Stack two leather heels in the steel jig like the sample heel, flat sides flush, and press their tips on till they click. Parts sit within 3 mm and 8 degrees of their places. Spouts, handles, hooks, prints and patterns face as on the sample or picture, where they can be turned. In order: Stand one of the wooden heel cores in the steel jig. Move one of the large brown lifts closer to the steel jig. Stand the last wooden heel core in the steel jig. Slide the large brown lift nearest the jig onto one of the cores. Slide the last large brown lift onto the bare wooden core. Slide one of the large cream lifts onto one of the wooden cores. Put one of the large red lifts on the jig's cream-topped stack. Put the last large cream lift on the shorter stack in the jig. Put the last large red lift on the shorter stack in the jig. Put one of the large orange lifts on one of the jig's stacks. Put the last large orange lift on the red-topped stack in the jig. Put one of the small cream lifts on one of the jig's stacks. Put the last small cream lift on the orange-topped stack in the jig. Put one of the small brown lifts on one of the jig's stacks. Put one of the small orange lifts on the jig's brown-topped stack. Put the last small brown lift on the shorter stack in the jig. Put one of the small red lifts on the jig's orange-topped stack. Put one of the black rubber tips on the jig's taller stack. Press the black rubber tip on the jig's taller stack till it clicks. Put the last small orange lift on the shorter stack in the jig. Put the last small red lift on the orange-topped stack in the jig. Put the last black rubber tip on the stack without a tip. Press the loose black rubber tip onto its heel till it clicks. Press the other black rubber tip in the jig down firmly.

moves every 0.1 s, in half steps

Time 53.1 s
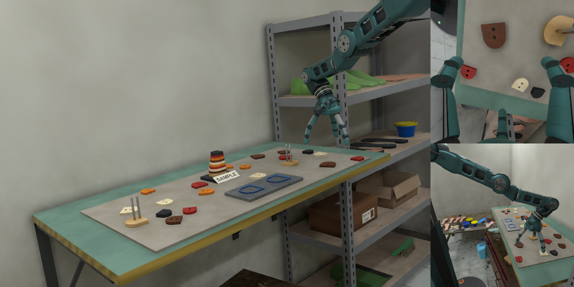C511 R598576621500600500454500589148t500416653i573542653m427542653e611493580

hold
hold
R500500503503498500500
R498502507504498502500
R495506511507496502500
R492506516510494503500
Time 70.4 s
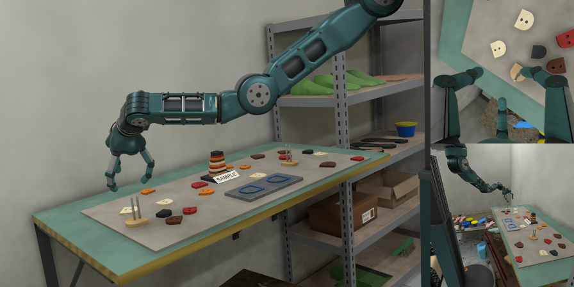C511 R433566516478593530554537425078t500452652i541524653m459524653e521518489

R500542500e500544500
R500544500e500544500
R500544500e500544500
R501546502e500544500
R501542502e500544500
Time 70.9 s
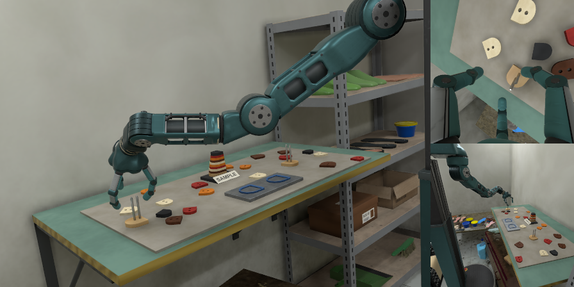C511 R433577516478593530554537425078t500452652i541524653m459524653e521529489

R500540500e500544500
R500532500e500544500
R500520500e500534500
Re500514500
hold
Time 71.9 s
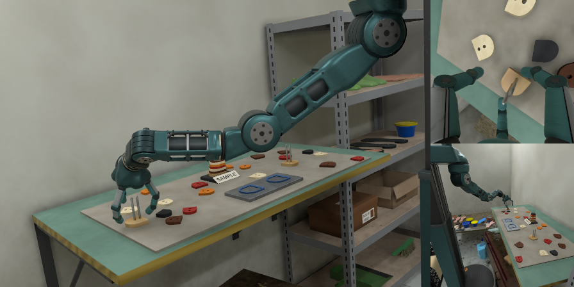C511 R434587516479593531553537424076t500453652i540523653m460523653e521538489

R502520499t500502500i497498500m503498500
R502518499t500500501i501501500m499501500
R500514500t500496501i506504501m493504501
R500512500i504502500
hold
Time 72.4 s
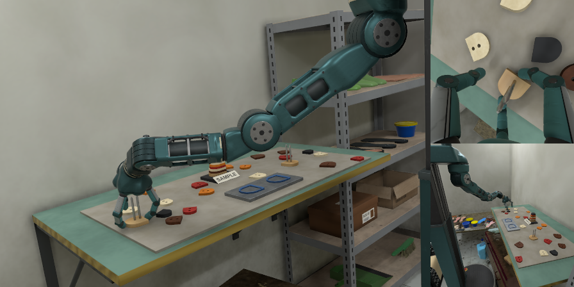C511 R434590515478593531553538424068t500456653i536521652m464521652e521537489

Ri503502501m496502501
Ri504502501
Rm495503501
hold
Ri505503501
Rm494503501
R500506500t500503500i500500501m500500501
R501504502t500508500i494496501m506496501
R501502502t500502500i499500500m501499500
Rt500504499i493496499m507496499
Rt500505499i491495498m509495498
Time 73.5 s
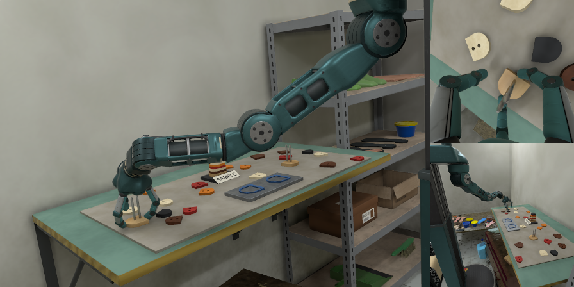C511 R434590515479593531553537424063t500461652i535520652m466520652e521537489

Rt500506499m509495498
R503500501i492495498
R503488503
R509474505
R531468515
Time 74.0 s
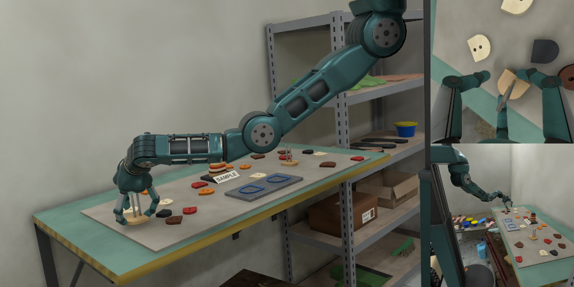C511 R434588516479593531553537424057t500466651i533519652m467519652e522539489

R559474524
R581478534500498500500
R590482539
R594488544500498500500
R596490545
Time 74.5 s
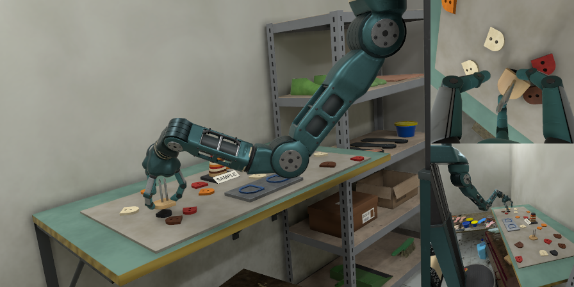C511 R455583525478593530554537424057t500466651i533519652m467519652e539558494

R599492546502498499500
R601494545
R601496545500498500500
R599498546499498498500
R599500546
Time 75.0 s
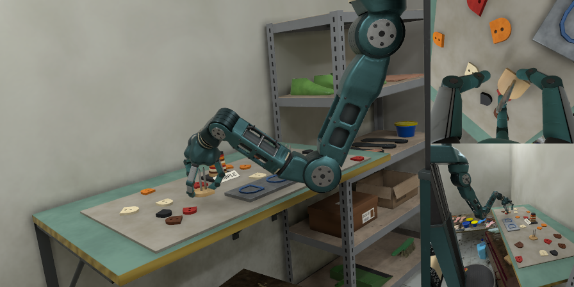C511 R482581537477593530555538426057t500466651i533519652m467519652e560570498

R601500545500498500500
R601502545500498500500
R598502544502498499500
R587504538
R571506532
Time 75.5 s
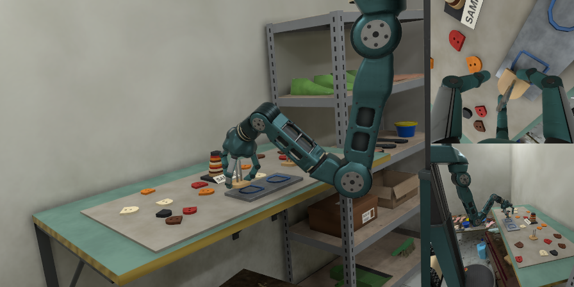C511 R508582548476593530557538427057t500466651i533519652m467519652e580576499

R547508521499498498500
R527508512
hold
R503502503
hold
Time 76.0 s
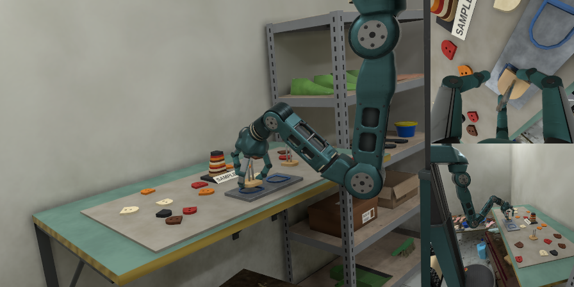C511 R515583551477593529558537427057t500466651i533519652m467519652e585576498

R500500500
hold
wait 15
R501502502499500503500
R500506504
R499512503
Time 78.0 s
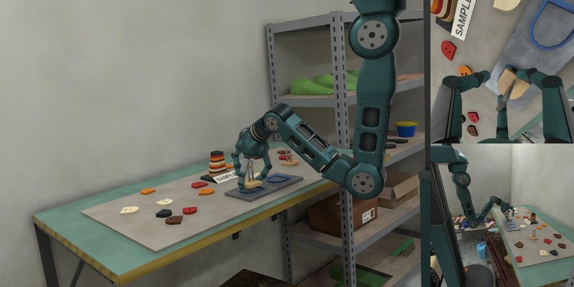C511 R515584552476593529557538427057t500466651i533519652m467519652e585576497

R500514500
R500514500
R500510500
hold
hold
hold
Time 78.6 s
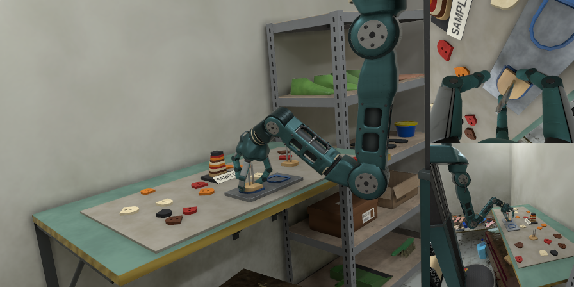C511 R515587552476593529557538427056t500466651i533519652m467519652e587577497

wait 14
R500500500t500498500i495497499m505497498
R500496500t500493500i501501500m499500499
Rt500489501i506504501m495503500
R500496500t500490501i507504500m494504500
Ri506504501m494503501
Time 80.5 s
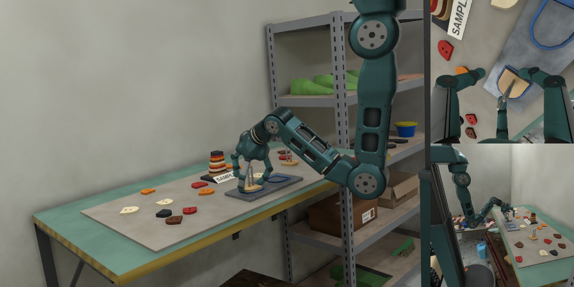C511 R515586552476593529557538427072t500456652i538522652m462522652e587577497

Ri503502500m497502500
hold
hold
R500480500501500502500t500503500i497499500m502499500
R499456503i497498500m503498500
R502428514505502506500t500506499i492495499m508496499
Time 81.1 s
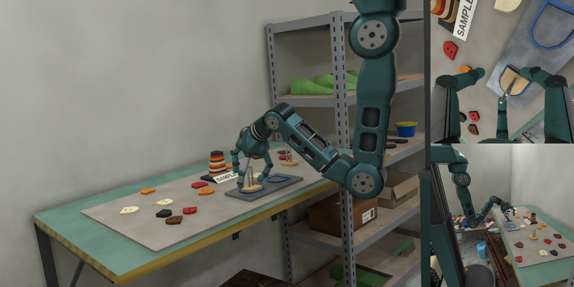C511 R515582552475592529557538427072t500456653i539522653m461522652e584576498

R508414533509506511500t500501500i499500500m501500500
R515438574516510517500t500504499i495497499m504498499
R523472610522514519500t500499501i502501501m499501501
R527496630524516520500i501501500
R528504632526518519500
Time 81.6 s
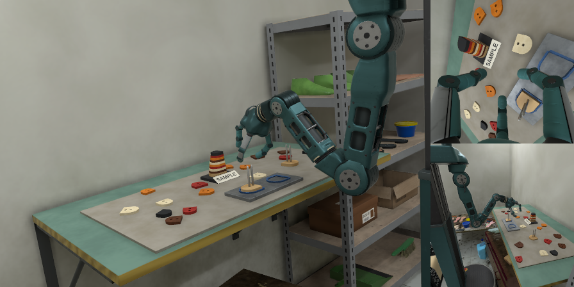C511 R519568574466582545543557430066t500459653i536520652m464521652e582576503

R526510633524518514500t500499500
R525512631519518509500
R524514634513518505500
R525516635508518503500
R525516635504518500500
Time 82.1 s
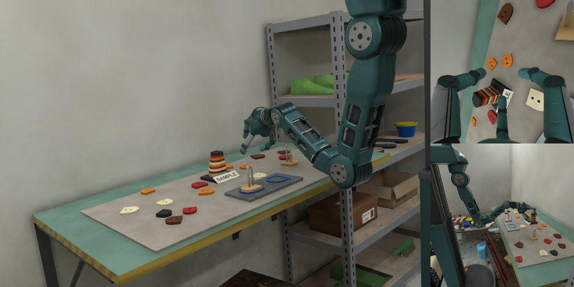C511 R525571610469572562527569433068t500458653i536521652m464521653e580573514

R525516635498518496500
R523518634490518493500
R523520634483518492500
R521524631481516491500
R522526624479516492500
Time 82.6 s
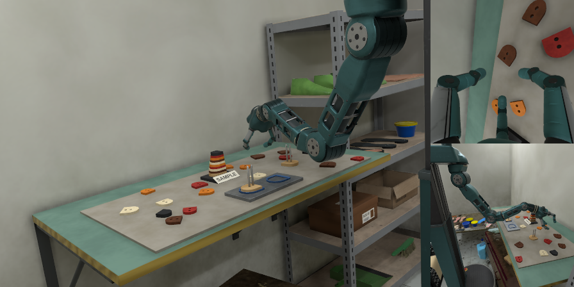C511 R532576645482580558520560423068t500458653i536521652m464521653e572560541

R519528601483512492500
R514526575489510494500
R507524545492506497500
R501518522495504498500
R499512507
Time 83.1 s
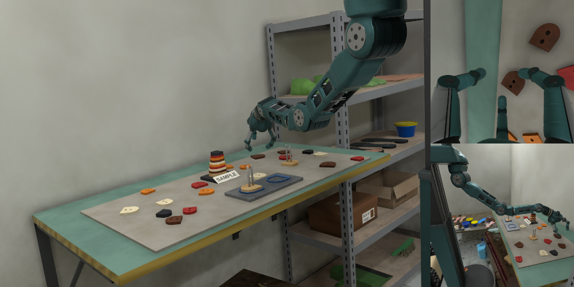C511 R536582663490586549516550415068t500458653i536521652m464521653e568542558

R498504501
hold
hold
hold
R498516501500496500500t500501500i499500500m501499500
R496528502t500505499i495497499m506497499
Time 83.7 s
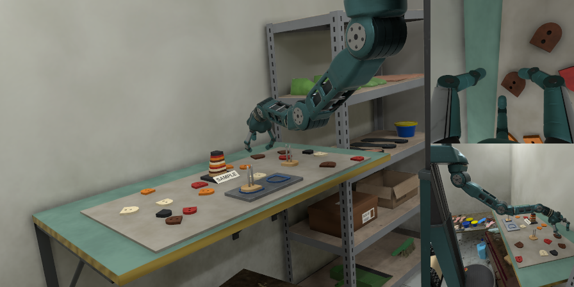C511 R535584663490586549516550415067t500458653i536521652m464521653e568542558

R496528502499498498500t500503500i498499500m502499500
R497520499t500502500i498499500m503498499
R497514499500498500500t500505499i494497499m507496498
R500510500t500501500i499500500m499500500
hold
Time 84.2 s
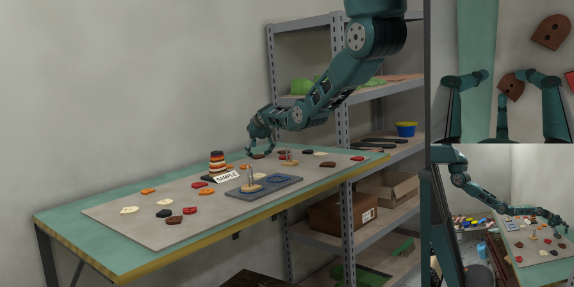C511 R535589663490587549518550415054t500463652i531518651m470517651e568541559

Rm496502501
hold
hold
R499502498t500505500i496498500m505497500
R499504498t500511500i491495500m510495500
Ri491495500
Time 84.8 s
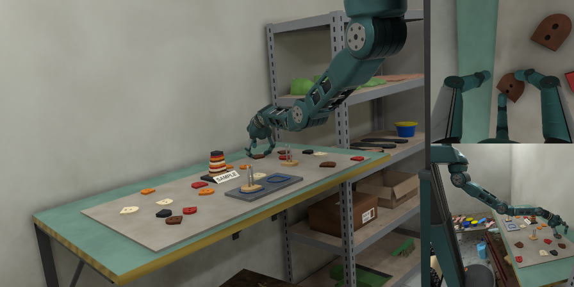C511 R535589663490587549518550415049t500469652i530517652m471517653e568541559

Rt500503499i496497499m505497499
Rt500503498i492495497m508495497
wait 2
Rt500501500
hold
R502502499
R502500499
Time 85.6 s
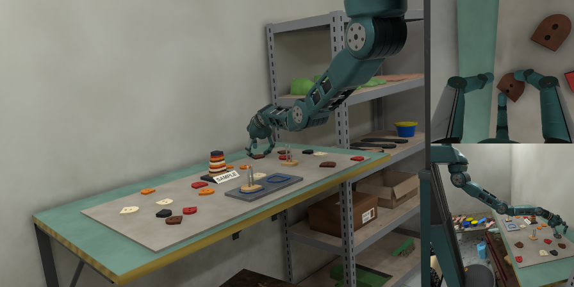C511 R535589663490587549518550415046t500474651i529517652m471517653e568541559

R500498500
hold
R500498500
hold
hold
hold
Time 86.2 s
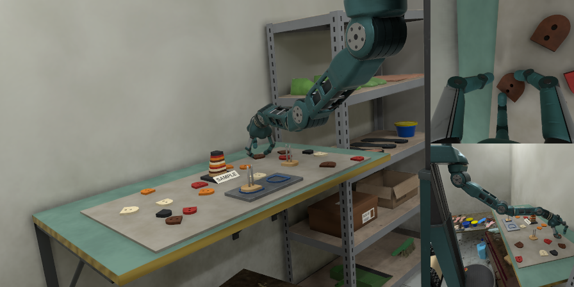C511 R535589663490587549518550415046t500474651i529517652m471517653e568541559

hold
hold
hold
R500494500
R500482500e500482500
